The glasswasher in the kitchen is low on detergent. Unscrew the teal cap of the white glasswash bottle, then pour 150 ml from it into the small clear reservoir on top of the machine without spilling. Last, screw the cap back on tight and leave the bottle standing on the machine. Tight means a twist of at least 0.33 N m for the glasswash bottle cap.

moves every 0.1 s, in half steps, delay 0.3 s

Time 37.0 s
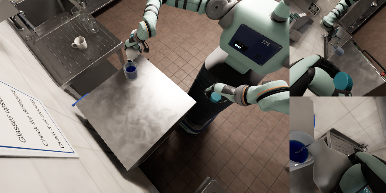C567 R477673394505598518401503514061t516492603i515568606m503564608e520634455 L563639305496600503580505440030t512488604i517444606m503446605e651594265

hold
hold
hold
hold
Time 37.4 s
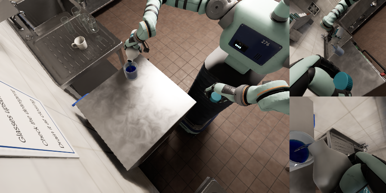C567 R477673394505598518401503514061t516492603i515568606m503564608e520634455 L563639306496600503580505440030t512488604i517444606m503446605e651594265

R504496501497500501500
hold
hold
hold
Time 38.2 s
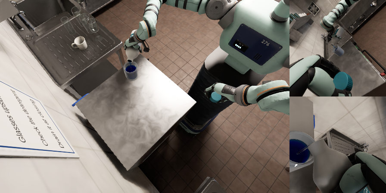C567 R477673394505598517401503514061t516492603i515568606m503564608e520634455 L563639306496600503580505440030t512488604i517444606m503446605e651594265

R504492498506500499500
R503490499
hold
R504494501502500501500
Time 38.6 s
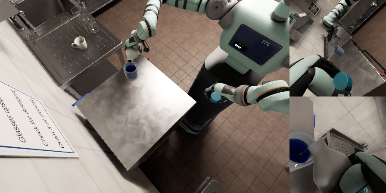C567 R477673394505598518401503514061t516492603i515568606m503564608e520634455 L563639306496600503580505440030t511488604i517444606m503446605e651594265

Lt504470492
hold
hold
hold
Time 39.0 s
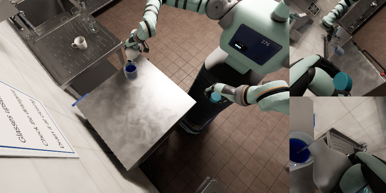C567 R477672394505598520401503514061t516492603i515568606m503564608e520634454 L563639306496600503580505440030t510488604i517444606m503445605e651594265

hold
hold
R504496501498500499500 Lt505470492
R506504502484500502500
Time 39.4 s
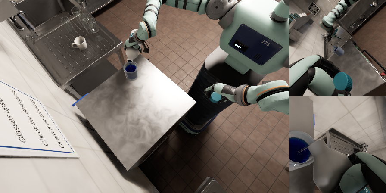C567 R477672394505598520401503514061t516492603i515568606m503564608e520634454 L563639306496600503580505440030t510488604i517444606m503446605e651594265

R505512503471500504500
R504510505467500507500
R504504505464500507500e530498544
R503502502464500507500
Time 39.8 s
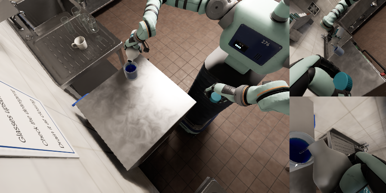C567 R477673394505599515401503514061t516492603i515568606m503564608e521634456 L563639305496600503580505440030t511488604i517444606m503446605e651594265

R503500499464500507500
R505496496465500505500
R503492495465500505500
R503494492467500507500
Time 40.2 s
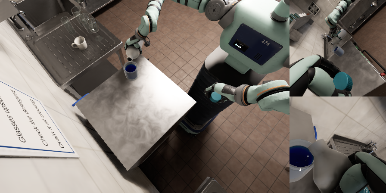C567 R477676394500599488401502513061t516492603i514568606m503564608e527634466 L563639306496600503580505440030t512488604i517444606m503446605e651594265

R503494495471500507500
R504494498483500503500
hold
R503494499500502500500
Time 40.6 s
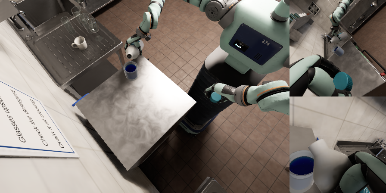C567 R477676391496592462401501512061t516492603i514568606m503564608e534634474 L563639305496600503580505440030t512488604i517444606m503446605e651594265

R503494499
hold
hold
hold
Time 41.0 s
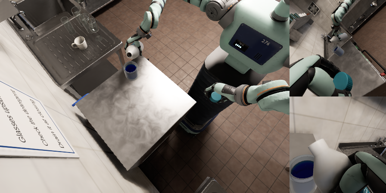C567 R477675391494589454401500513061t516492603i514568606m503564608e535636475 L563639306496600503580505440030t512488604i517444606m503446605e651594265

hold
hold
hold
hold
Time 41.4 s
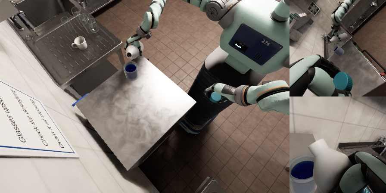C567 R477675391494589454401500513061t516492603i514568606m503564608e535636475 L563639306496600503580505440030t512488604i517444606m503446605e651594265

hold
hold
hold
hold
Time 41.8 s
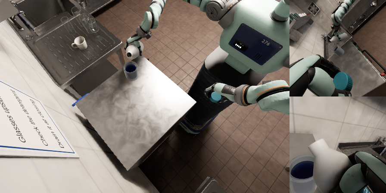C567 R477675391494589455401500513061t516492603i514568606m503564608e535636475 L563639306496600503580505440030t512488604i517444606m503446605e651594265

R514486493497498498500
R525476481493496496500 L503496499
R542462463486492493500 L503496499501500498500
R558452445479490488500 L500496500499500497500
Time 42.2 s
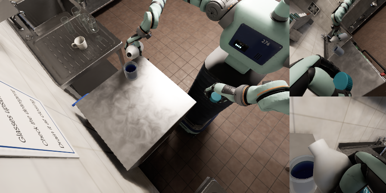C567 R477675391494589455401500513061t516492603i514568606m503564608e535636475 L563639306496600503580505440030t512488604i517444606m503446605e651594265

R563452434475488488500e489510488 L500496500499500497500
R562456429472486488500e486524486 L500498500499500497500
R560464425469484489500e483532482 L500498500499500497500
R560474422469484489500 L499496502501500496500
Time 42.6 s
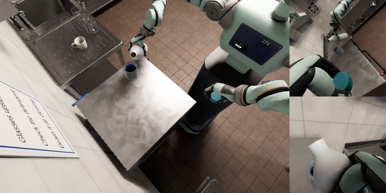C567 R485669383502583445401507508061t516492603i514568606m503564608e535634475 L562639306497600503580504440030t512488604i517444606m503446605e650594265

R556480420468484490500 Lt505470492
R555488419466484494500 L502498501501500498500
R556494417466484497500 L500496500499500497500
R557500415466484497500 L500496500499500497500
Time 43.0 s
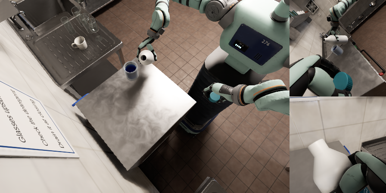C567 R498661366515568429401516494061t516492603i514568606m503564608e531641470 L562638306500600503580501440030t512488604i517444606m503446605e648594266

R556504413466484497500 L502496501499500497500
R557510411467484499500 L502496501501500496500
R561514413468486500500 L500496500
R564516415472488503500 L499496502501500498500
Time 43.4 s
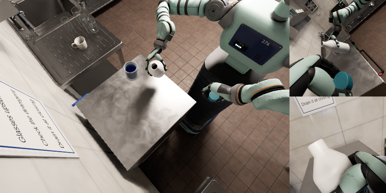C567 R510660347526548416404516478061t516492603i514568606m503564608e528659459 L561638306503600503580500440030t514488605i517444606m503446605e646593266

R568520420474488502500 L501496503499500497500t501469492
R573520424476490503500 L502496501499500497500
R578520430479492503500 L501496503502500497500
R586520437484492502500 L501498503502500497500
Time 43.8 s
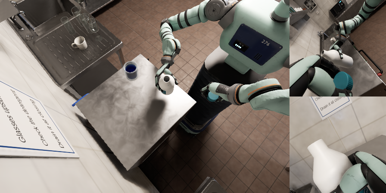C567 R523663327536528411407508465061t515492603i514568606m503564608e533680442 L560638306505600504580498440030t514488605i517444606m503446605e645593267

R592516446492494502500 L499498502499500497500
R594510457496496502500 L499496502499500497500
R591504472497496501500
R580500484 L501498503
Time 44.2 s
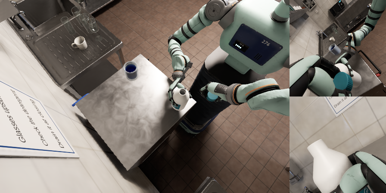C567 R539667311542514410409501458061t515492603i514568606m503564608e546695426 L559638306508600504579496439030t513488605i517444606m503446605e643593268

R558496493500498500500e531512482 L502508504
R533496498e511504491 L504520505
R514496500501498498500e505502496 L502522504
L501516503
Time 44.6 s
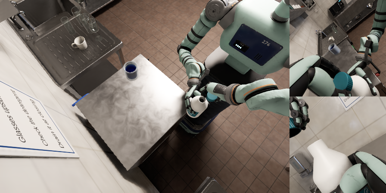C567 R559669304544513411410499456061t515492603i514568606m503564608e561703416 L559638306510599504579495439030t512488605i517444606m503446605e642593268

R501496503 L501506503
L503500502
L503498502
hold
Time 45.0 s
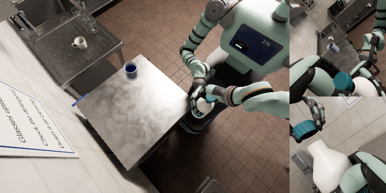C567 R563669303545513411411500455061t515492603i514568606m503564608e563704415 L559643306510599504579495439030t512488605i517444606m503446605e642595267

hold
Rt499529503i502465492m501476492
hold
hold
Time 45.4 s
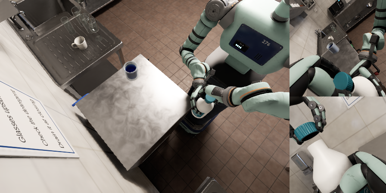C567 R563669303545513412411500455061t515492603i514568606m503564608e563704415 L559643306509599504579495439030t512488605i517444606m503446605e642595267

hold
hold
hold
hold
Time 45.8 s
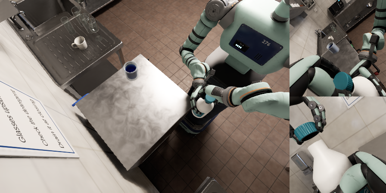C567 R563669303545513412411500455063t516489603i512568606m502563608e563704415 L559643306510599504579495439030t512488605i517444606m503446605e642595267

Rt497532503i504467491m502478492
hold
hold
hold
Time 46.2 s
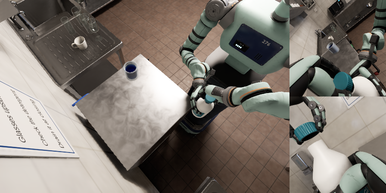C567 R563669303545513412411500455063t516489603i512568606m502563608e563704415 L559643306509599504579495439030t512488605i517444606m503446605e642595267

hold
hold
hold
Rt496532503
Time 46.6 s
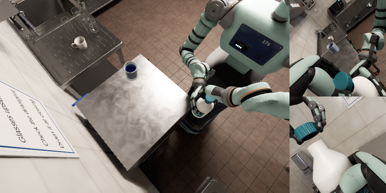C567 R563669303545513412411500455063t516490603i513567606m502563608e563704415 L559643306509599504579495439030t512488605i517444606m503446605e642595267

hold
L503498502501500498500
L503504499504500498500
L502510497507500500500
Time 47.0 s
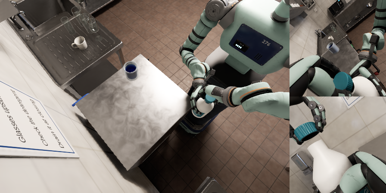C567 R563669303545513412411500455063t516490603i513567606m502563608e563704415 L559643306509599504579495439030t512488605i517444606m503446605e642595267

L502510497507500500500
L503508499507500500500
L502506501
L503502502
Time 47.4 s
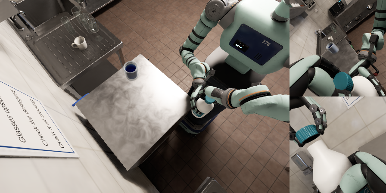C567 R563669303545513412411500455063t515490603i513568606m502563608e563704415 L559645306510599507579496439030t512488605i517444606m503446605e642597266

L502502504
L502504504
L502504504
L503502502
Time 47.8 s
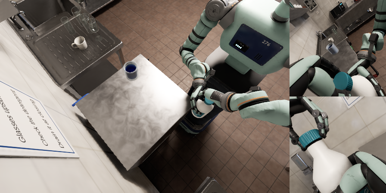C567 R563669303545513412411500455063t515490603i513568606m502563608e563704415 L560646305510599511579498439030t512488605i517444606m503446605e642599265

hold
L502500501
hold
hold
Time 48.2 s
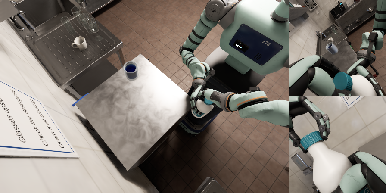C567 R563669303545513412411500455063t514490603i513568606m502563608e563704415 L560648306510599511579498439030t512488605i517444606m503446605e642599265

hold
hold
hold
hold
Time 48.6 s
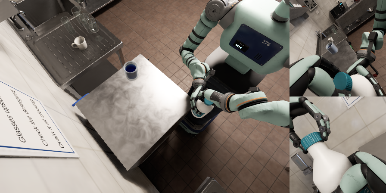C567 R563669303545513412411500455063t514490603i513568606m502563608e563704415 L560648306510599511579498439030t512488605i517444606m503446605e642599265

hold
hold
L502492504499500502500
L503486502498500503500
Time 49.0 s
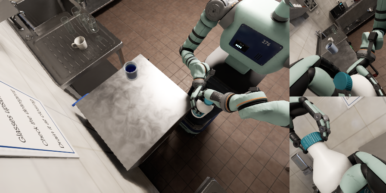C567 R563669303545513412411500455063t514490603i513568606m502563608e563704415 L560648306510599511579498439030t512488605i517444606m503446605e642599265

L505488503496500507500
L506492506494500508500
L504494505
hold
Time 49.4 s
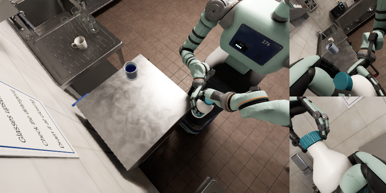C567 R563669303545513412411500455063t514490603i513568606m502563608e563704415 L560647306509599510579499439030t512488605i517444606m503446605e643599265

Lt501469491
hold
hold
Lt503470492
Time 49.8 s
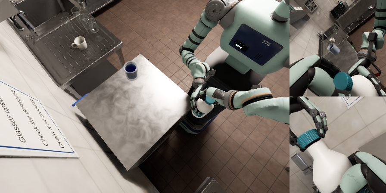C567 R563669303545513412411500455063t514490603i513568606m502563608e563704415 L560646306506600507579500439030t512488605i517444606m503446605e644598265

hold
hold
hold
Lt505470492
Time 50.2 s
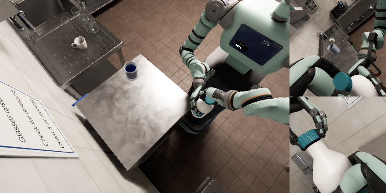C567 R563669303545513412411500455063t514490603i513568606m502563608e563704415 L560646306506600508579500439030t510488604i517444606m503446605e644598265

hold
hold
hold
hold
